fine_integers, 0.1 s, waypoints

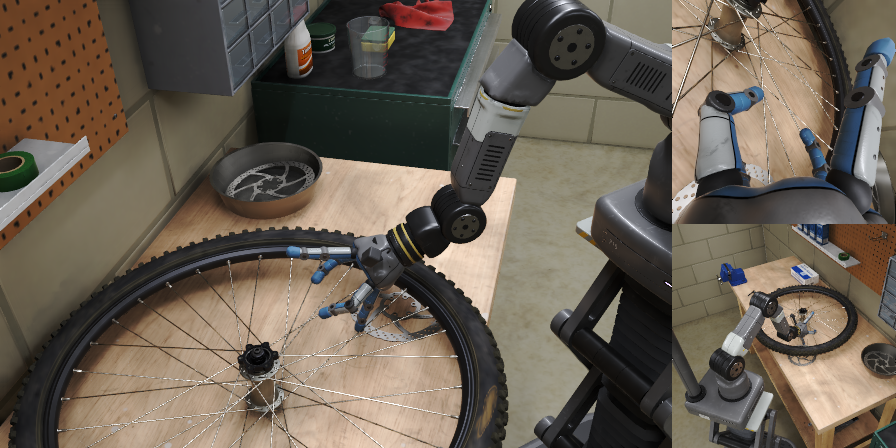R 545 -176 85, 83 -28 -49, -32 -95 0, 61, tips 0 -37 123, 92 0 112, 0 37 123, -92 0 112. Camera 868 567 791, -35 -73 -58, -88 46 -6
54502,-17635,8467,25407,-4167,14963,6096,0,-3750,12343,9234,0,11193,0,3686,12339,-9215,0,11211

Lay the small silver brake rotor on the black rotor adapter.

51270,-19032,7936,25905,-4803,13719,6092,0,-3742,12345,9625,0,10800,0,3676,12345,-9949,0,10481
